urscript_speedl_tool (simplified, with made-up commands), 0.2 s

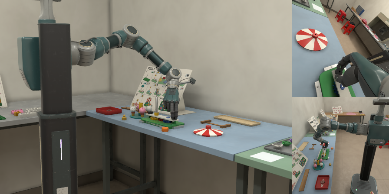R 146 366 1774, 1 100 1, -16 1 -99, 19, tips 15 30 124, 24 63 125, 6 64 125, -10 44 55, -22 42 51. Base. Camera 424, 0 15 99, 100 0 0

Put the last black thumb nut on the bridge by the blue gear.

speedl(in_tool([0.000, 0.001, 0.005, -0.01, -0.01, 1.77]), a=5)
rq_move(246)
set_thumb([0.000, 0.000, 0.000])
set_index([0.000, 0.000, 0.000])
set_middle([0.000, 0.000, 0.000])
set_ring([0.000, 0.000, 0.000])
set_little([0.000, 0.000, 0.000])
set_base([0.000, 0.000, 0.00])
